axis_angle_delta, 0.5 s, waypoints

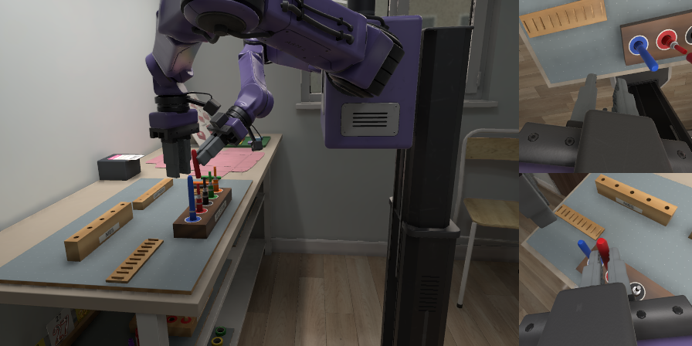R 419 50 980, 58 56 -59, 69 -72 0, 11. L 430 180 985, 0 0 -100, -39 -92 0, 24. Base. Camera 158 915 1183, 13 -96 -26, -99 -13 -3

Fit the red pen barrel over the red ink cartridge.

right position: 0.0 0.1 -0.8; rotation: 0.63 -0.74 0.24 1.4; gripper: 0.0
left position: 0.0 -0.1 0.0
base: 0.0 0.0 0.0
